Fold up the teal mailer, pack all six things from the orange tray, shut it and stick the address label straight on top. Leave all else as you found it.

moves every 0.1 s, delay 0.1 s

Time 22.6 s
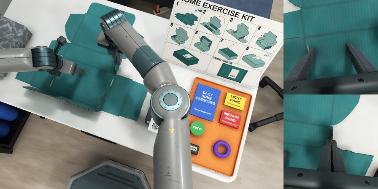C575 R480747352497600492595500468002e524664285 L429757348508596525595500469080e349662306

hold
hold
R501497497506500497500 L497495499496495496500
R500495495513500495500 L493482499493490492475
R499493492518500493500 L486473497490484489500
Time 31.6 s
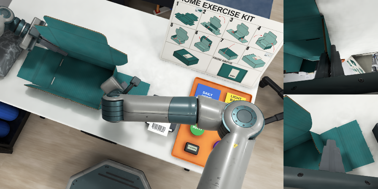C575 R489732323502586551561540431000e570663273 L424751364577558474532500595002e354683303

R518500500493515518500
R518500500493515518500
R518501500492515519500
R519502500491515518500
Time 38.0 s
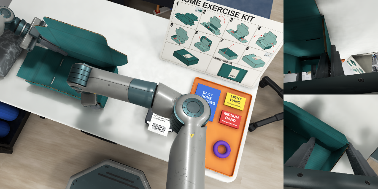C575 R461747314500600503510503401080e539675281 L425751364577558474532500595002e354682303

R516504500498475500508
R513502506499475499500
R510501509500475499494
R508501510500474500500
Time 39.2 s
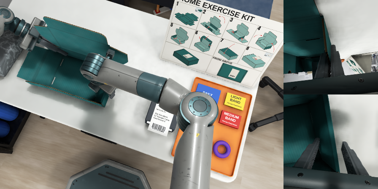C575 R468750321500600500583500444044e543670281 L425751364578557474532500595002e353682303

R500513504500476500500
R500515502500483500500
R501513500
R504509498500496498500
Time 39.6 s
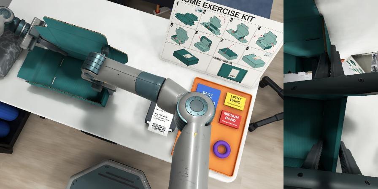C575 R468754323500600500594500466039e542671282 L425751364578557474532500595002e353682303

R506505497499499496494
R506502497499500494500
R506499497498500494491
R506499497
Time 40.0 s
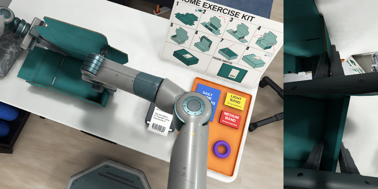C575 R469755323503600499595497468030e540672282 L425751364578557474532500595002e353682303

R508499496499500496490
R507499496499501498490
R506500497499501498490
R504499498500501500490
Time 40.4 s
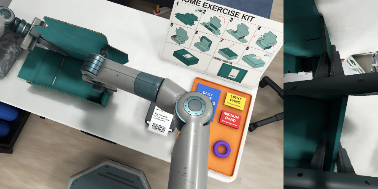C575 R470755322503600499595497469020e541671282 L425751364578557474532500595002e353682303

R502499498500501501490
R502499498500501501491
R501500498500501500493
R500499499499500499495
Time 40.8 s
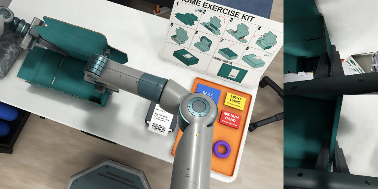C575 R471755322501600500595499468009e543672281 L425751364578557474532500595002e353682303

R500499499499500499495
hold
hold
R501502498500501500505
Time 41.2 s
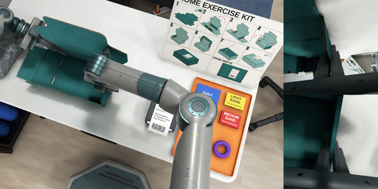C575 R471755322501600500595499469009e543672281 L424751364578557474531500595002e353682303

R500505499500501501500
R500508499
R500511499
R500512499
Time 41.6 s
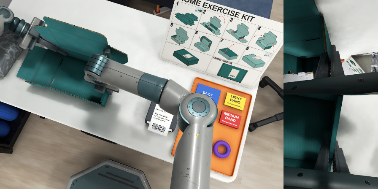C575 R471755322500600500595500468009e543672281 L424751364577558475531500595002e353682303

R500513499
R500511498
hold
R500508498
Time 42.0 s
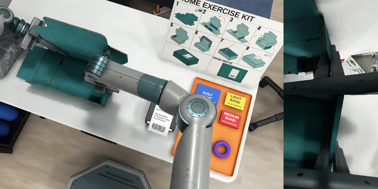C575 R471757322500600500595500469009e543673281 L424751364578558475531499595002e353682303

hold
hold
hold
R500503498500500500490 L501498498500500499527
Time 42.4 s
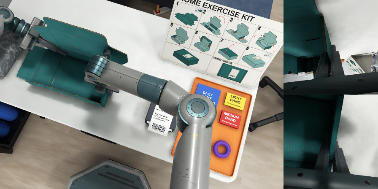C575 R471757322500600500595500468009e543673281 L424751364578558475531499595002e353682303

R500499498 L498496499
L483486504
R502499497 L467474509501501500500
R512498492 L459467505504503501500
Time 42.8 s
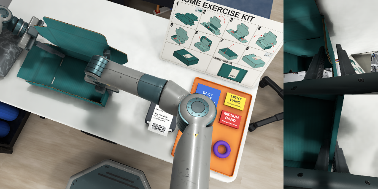C575 R471757322500600500595500469009e543673281 L422749365578557475531499595029e353681303

R525498487 L461467497507506503500
R535498484 L470472486512509504500
R539499482500501500500 L478477479516512505500
R538499483 L483481474518514505500
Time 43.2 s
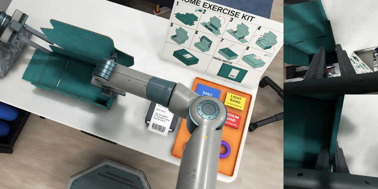C575 R478757319500600500595500469009e550673279 L410739364574562475538492592029e346675300

R535500484 L485483471519515505500
R525500488 L487486468519515505500
L489488465518515506500
L491491457517516507500e469479472
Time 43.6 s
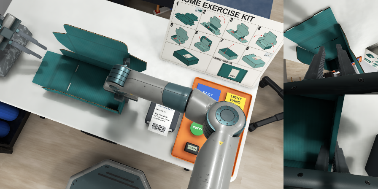C575 R488757315500600500595500468009e561672275 L405734355566572478553476581029e333668292

R502500498 L493493449516517508470e470478471
L495496442515517508500
L497498439515518509500
L498500438515518509500
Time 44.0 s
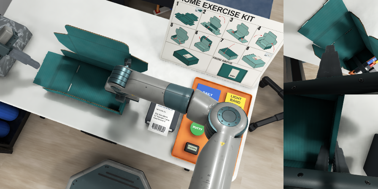C575 R489757314500600500595500468009e563672275 L403733339555581481569468565000e323661282

L499502439515518509500
L502508445514518509500
L505515453513518509500
L510527466512518509500
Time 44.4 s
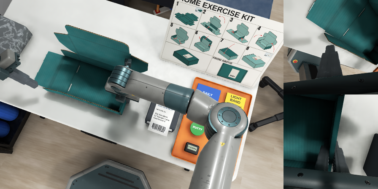C575 R489757314500600500595500468009e563672275 L403734320542590486584467543000e315656272

L514536480512518509500
L519535501510518508500
L523528521508517506500
L529516538507515504500e535521542
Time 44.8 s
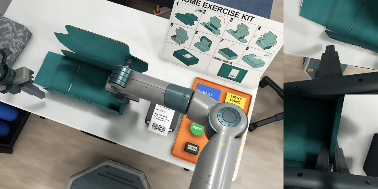C575 R489757314500600500595500468009e563672275 L408746316530595490594472519000e320661277

L536508546506514502500e540518545
L547501539506515501500
L557499524506517500500
L561499500506518500500
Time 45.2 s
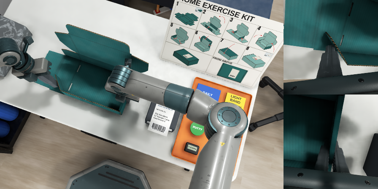C575 R489757314500600500594500467009e563672275 L419749328527596491596473503000e329666288

L558498479506519500500
L545498463506520499500
L529498458506521499500
L515499467505515499500
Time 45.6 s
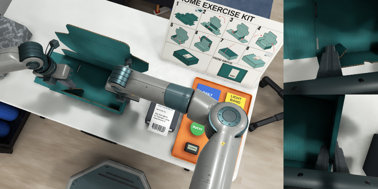C575 R489757314500600500595500468009e563672275 L436748323525597491595474480000e341670298

L507499480503509499500
hold
hold
L501500497
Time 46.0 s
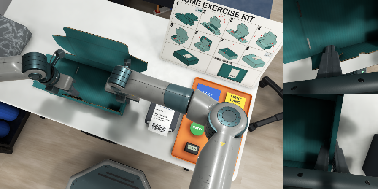C575 R489757314500600500595500470009e563672275 L439748317524597493592475469000e342672298

hold
L499488501500499497500
L496466507502498493500
L489454519504496489500
L480456532504495486500
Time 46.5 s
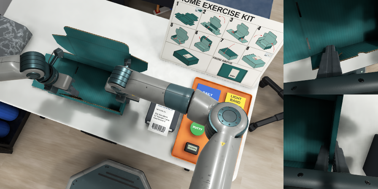C575 R489757314500600500595500469009e563672275 L439745317527596493591472469000e340670297

L471470544503493484500e464479470
L464484553502492484500
L460492558502492484500
L459497560502492484500
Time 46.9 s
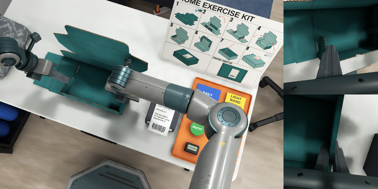C575 R489757314500600500595500468009e563672275 L430734330543590499587459474000e328663288

L463500561502491485500
L470503563502491487500
L484508565503491490500
L500514565503492493500
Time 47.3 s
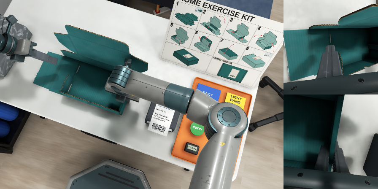C575 R489757314500600500595500468009e563672275 L418734350557582505581444481000e324663283

L516524552503494497500
L529537528502496499500e531523525
L528538495502498502500
L516528464503500505500
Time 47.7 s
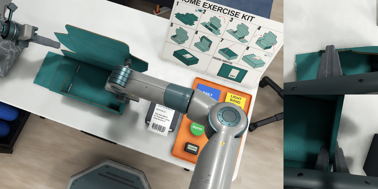C575 R489757314500600500595500468009e563672275 L421743368562578511578440486000e334671291

L510514443505502507500
L516504435506503509500
L532501442506504510500
L549500457506505510500
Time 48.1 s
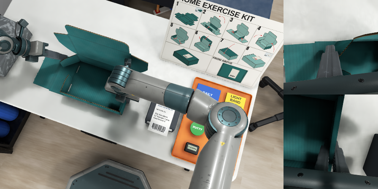C575 R489757314500600500595500469009e563672275 L425748354556581514582446482000e329669287

L560499480506505511500
L562499503507506513500
L548486510505506513500e549503541
L522466503499506510500
